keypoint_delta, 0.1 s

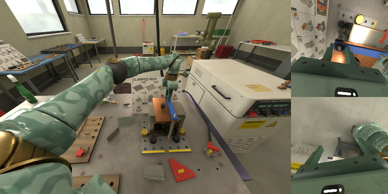R 505 358 -191, -1 100 -1, -85 -1 -53, 110. L 140 356 483, 0 100 0, 4 0 -100, 36. Base. Head 33 37. Camera 610, 0 60 80, 100 0 0

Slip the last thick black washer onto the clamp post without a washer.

R500500500 L501491500499499499499499499 B500500500
